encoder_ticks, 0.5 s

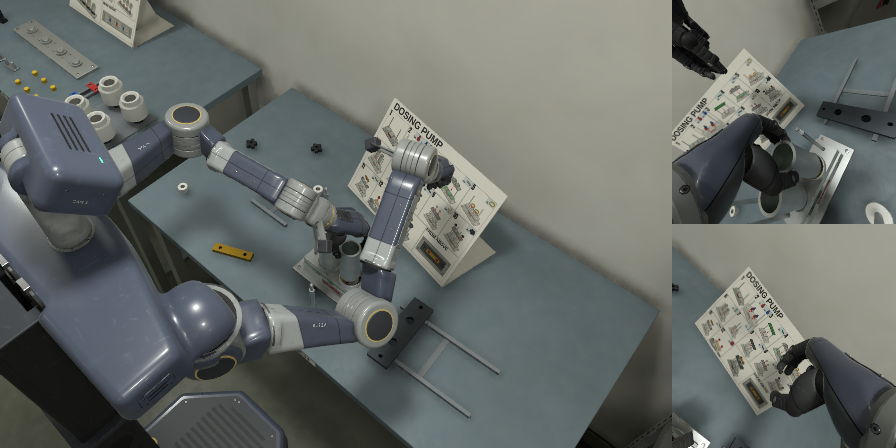R joints 24 70 -35 68 38 -89 6, 663 -218 1173, 0 1 -100, 98 18 0, 32, tips 15 23 124, 24 70 125, 6 70 125, -10 40 66, -22 39 59. L joints -3 83 -92 78 53 -64 59, 500 -154 1050, 0 0 -100, -87 50 0, 41, tips 15 -18 124, 24 -73 125, 6 -75 126, -10 -43 56, -22 -42 51. Torso joints 690. Base. Camera -69 -629 2123, 45 41 -79, 67 -74 0
2323,2847,1647,2822,2480,1040,2113,32,15,23,124,24,70,125,6,70,125,-10,40,66,-22,39,59,2018,2997,996,2937,2649,1315,2721,41,15,-18,124,24,-73,125,6,-75,126,-10,-43,56,-22,-42,51,690,0,0,2048

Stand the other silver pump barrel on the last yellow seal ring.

2323,2846,1647,2824,2480,1039,2114,32,15,23,125,24,70,125,7,71,125,-10,40,66,-21,39,59,2006,2984,981,2925,2622,1316,2729,27,19,-58,109,22,-53,119,6,-53,118,-11,-42,56,-22,-42,51,690,0,0,2048
